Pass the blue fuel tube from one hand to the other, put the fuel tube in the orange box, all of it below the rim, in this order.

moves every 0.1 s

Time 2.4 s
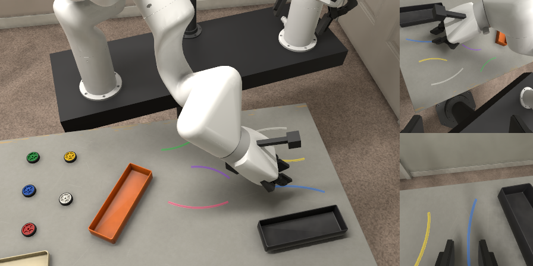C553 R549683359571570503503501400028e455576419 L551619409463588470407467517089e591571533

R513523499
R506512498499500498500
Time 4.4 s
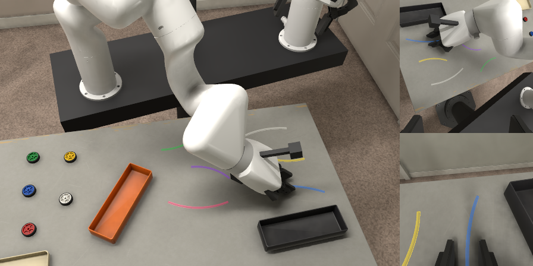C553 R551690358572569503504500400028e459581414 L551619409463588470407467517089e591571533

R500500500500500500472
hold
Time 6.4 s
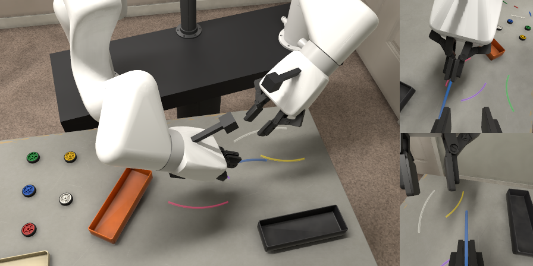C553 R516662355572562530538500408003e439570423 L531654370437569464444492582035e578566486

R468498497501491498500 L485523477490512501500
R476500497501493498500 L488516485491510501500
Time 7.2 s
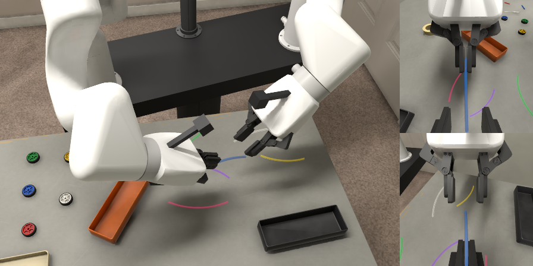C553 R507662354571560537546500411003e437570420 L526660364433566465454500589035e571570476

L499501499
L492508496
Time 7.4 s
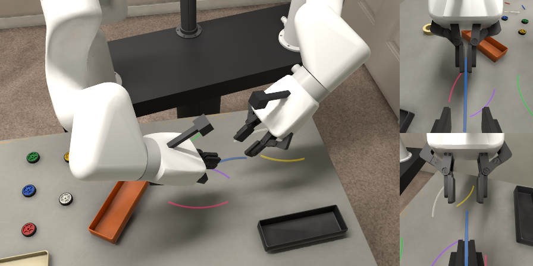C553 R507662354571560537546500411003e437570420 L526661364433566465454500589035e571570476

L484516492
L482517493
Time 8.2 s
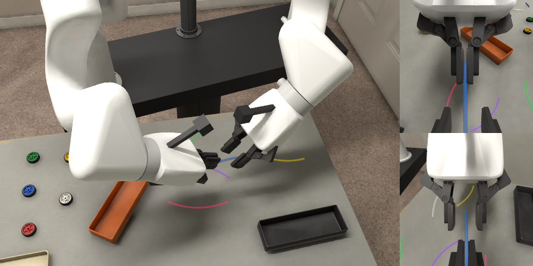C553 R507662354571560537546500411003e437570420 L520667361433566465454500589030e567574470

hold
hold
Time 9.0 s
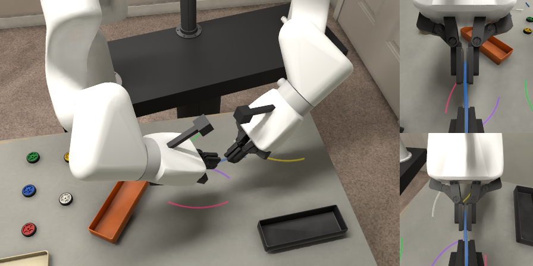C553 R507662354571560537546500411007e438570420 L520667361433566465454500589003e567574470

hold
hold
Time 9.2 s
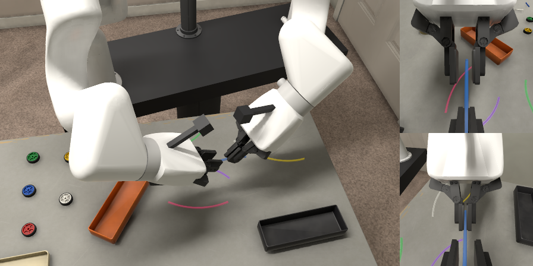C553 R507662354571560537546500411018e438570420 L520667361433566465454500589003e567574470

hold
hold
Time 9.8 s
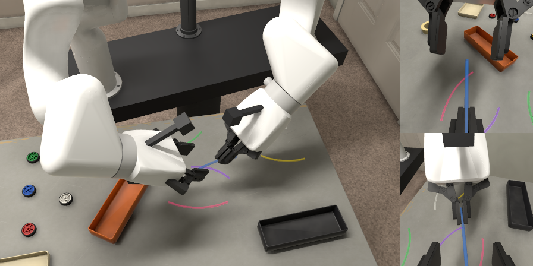C553 R497656350572562532541500409064e435569423 L513667360437567461446499584003e564574470

R451483486500508502530 L459501494502485497500
R448484486500508502500 L453502493502484497500
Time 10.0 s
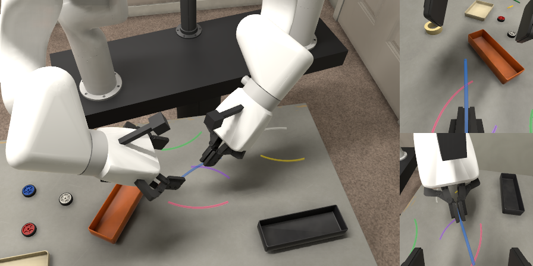C553 R486653347573563527534500406088e432568425 L504667358443569455437498577003e560576470

R448485487499508502500 L449503494501484497500e465517499
R449486487500507502500 L449505493501483497500
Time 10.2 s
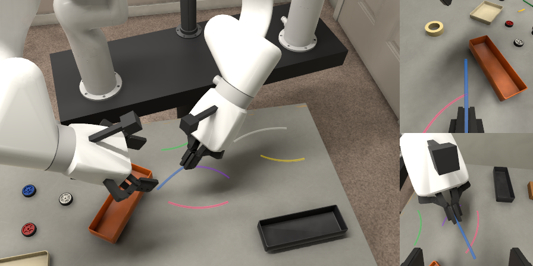C553 R475650344573564522529500404088e430567428 L493668357450571450428498570003e553579469

R448487487500507502500 L450506493502483498500
R448488486500508502500 L449507492502484498500
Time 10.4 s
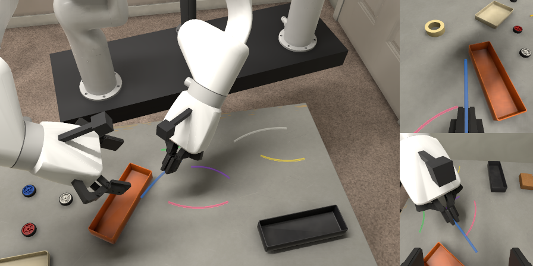C553 R463647341574565518523500403088e428567428 L483670355458573446420498560003e545584470

R447488487499508502500 L449509493501484498500
R448488488499507502500 L449512494500484498500
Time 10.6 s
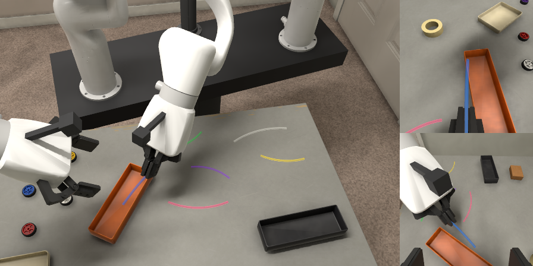C553 R452644338574566513517500402088e426567429 L473672353466575443414498550003e534592472

R453490489500507502500 L457514495500486498500
R462493491500506502500 L467513497500489499500
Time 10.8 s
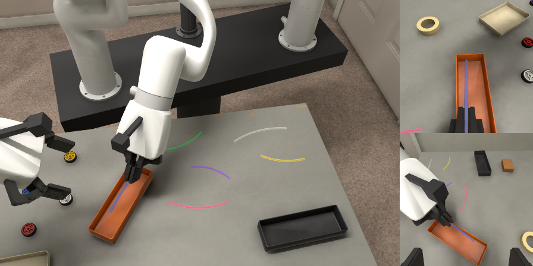C553 R442642336573567509512500401088e424567428 L464675352472575440409500542003e524602476

R477496495500504502500 L481510497500492499500
R490498498500502501500
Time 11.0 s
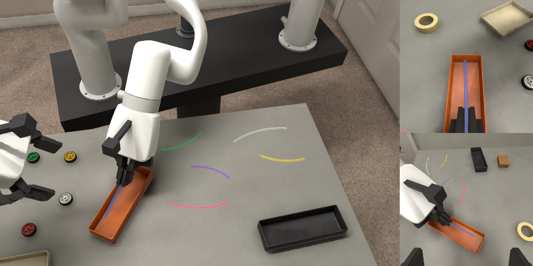C553 R438641335573568507510500400088e424567428 L461678352476576439407500537003e520608477

R498499499 L499500500
R500500499
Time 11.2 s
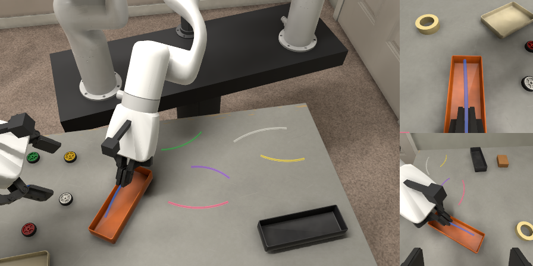C553 R438641335573568507509500400088e423567428 L461677352476575439407500537003e520609477

L499501501e498503502
hold
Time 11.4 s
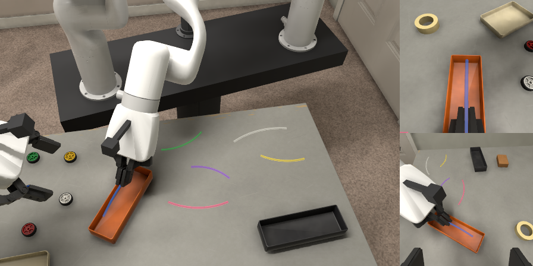C553 R438641335573568507509500400088e423567427 L461678352476576439407500537003e520609477

hold
hold
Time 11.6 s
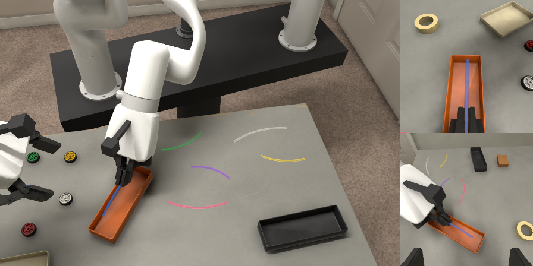C553 R438641335573568507510500400088e424567427 L461677352476575439407500537003e519609477

hold
hold
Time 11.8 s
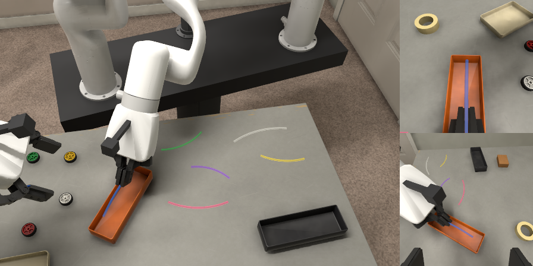C553 R438641335573568507510500400088e424567427 L461677352476575439407500537003e519609477

hold
L501515497503501499500
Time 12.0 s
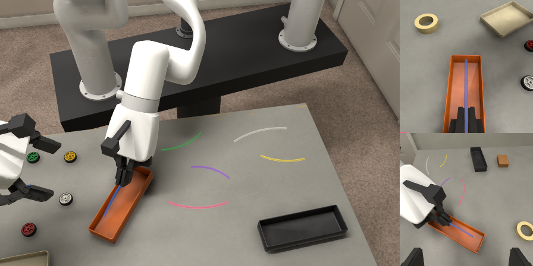C553 R438641335573568507510500400088e424567427 L460678352476576439407500537003e519609477

L501529495506502498500
L503532496506502498500
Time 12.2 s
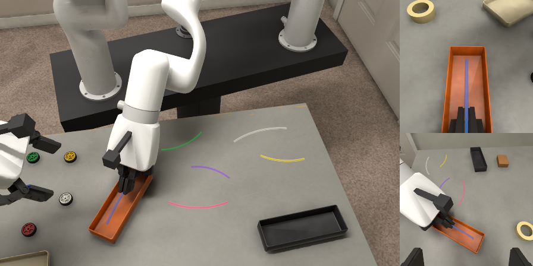C553 R438641335573568507510500400088e424567427 L461686351477579444408500538003e520612474

L499520499
L498508500
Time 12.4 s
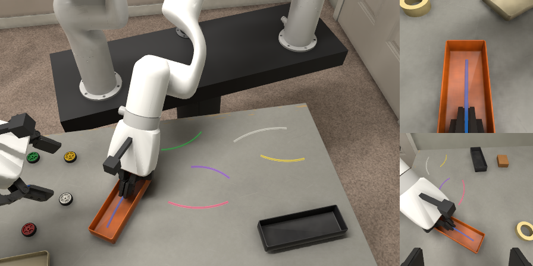C553 R438641335573568507510500400088e424567427 L460688351476580445408499540003e520614472

L501505500500500499500
hold
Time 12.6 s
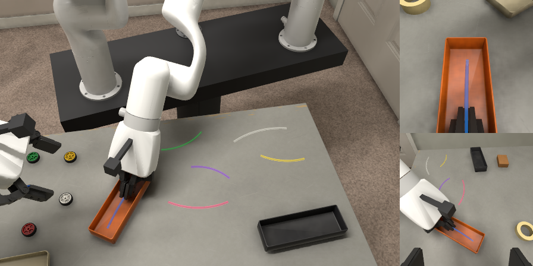C553 R438641335573568507510500400088e424567427 L461689351476580444408500539003e520615472

L500500500
hold
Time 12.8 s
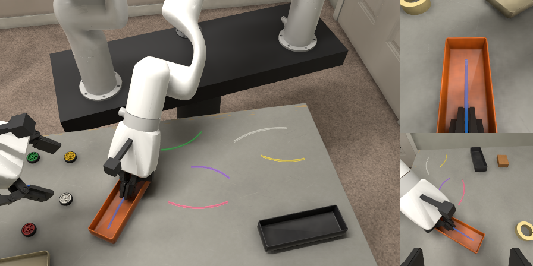C553 R438641335573568507510500400088e424567427 L461689351476580445408500539003e520615472

hold
hold
L501500500500500500512
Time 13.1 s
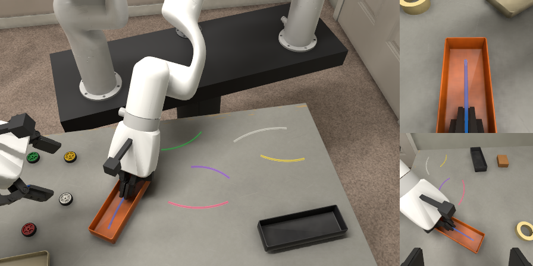C553 R438641335573568507510500400088e424567427 L461689351476580444408500539003e520615472

hold
L500500500
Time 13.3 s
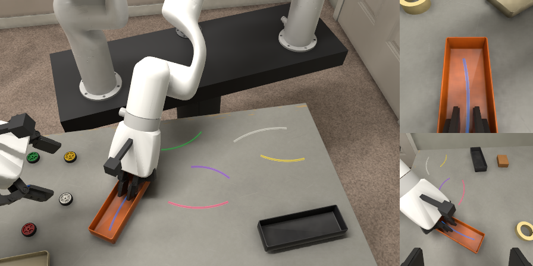C553 R438641335573568507510500400088e424567427 L461689351476580444408500539016e520615472

hold
L500494500
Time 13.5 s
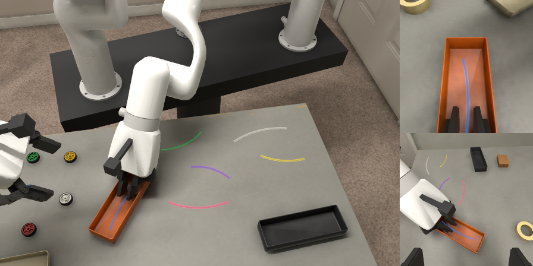C553 R438641335573568507510500400088e424567427 L461689351476580445408500539016e520615472

L500484501
L501472503
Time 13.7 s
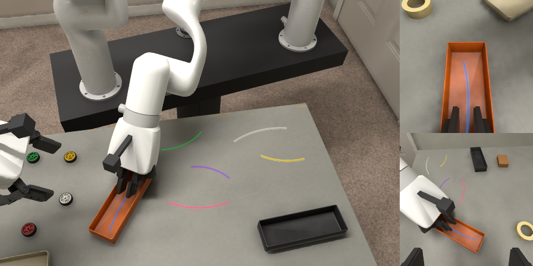C553 R438641335573568507510500400088e424567427 L461684351476580444408500539016e520613472

L503465508
L505463513e504476519
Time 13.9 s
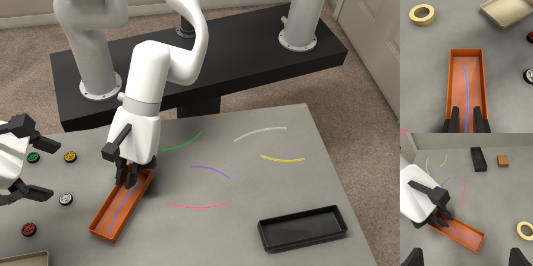C553 R438641335573568507510500400088e424567427 L462677353476580444408500540016e521608475

L507462517
L509468520501500500540
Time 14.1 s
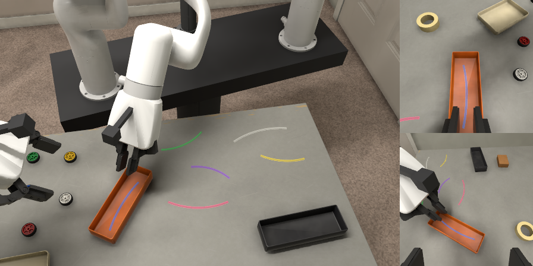C553 R438641335573568507510500400088e424567427 L463669357476579444408500540016e522602480

L510474520501499500540
L507484515501499499540
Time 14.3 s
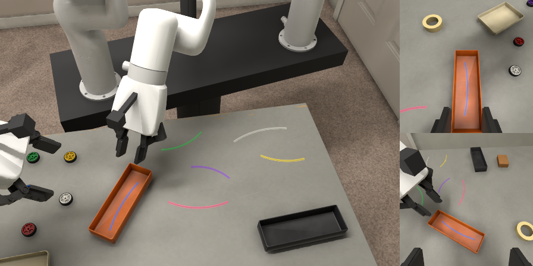C553 R438641335573568507510500400088e424567427 L465663361476580444408499539045e524597484

L502494508500500499540
L502500502500500499534
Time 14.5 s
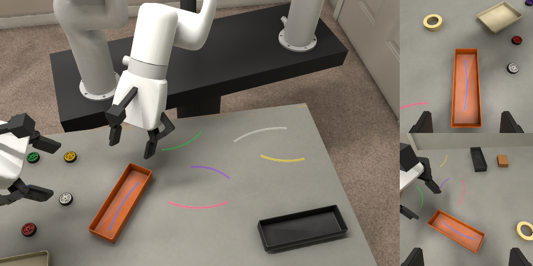C553 R438641335573568507510500400088e424567427 L466663362477580444408500539080e525595486

hold
hold
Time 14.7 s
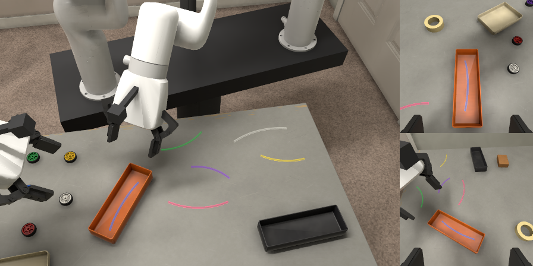C553 R438641335573568507510500400088e424567427 L466663362477580444408500539089e525595486

hold
hold
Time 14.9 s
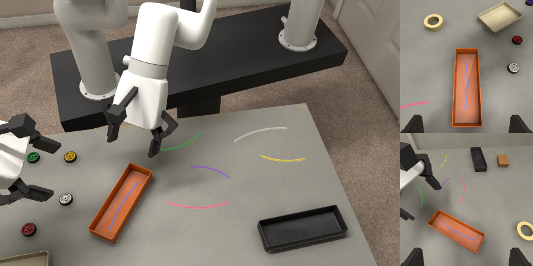C553 R438641335573568507510500400088e424567427 L466663362477580445408500539089e525595486

hold
hold
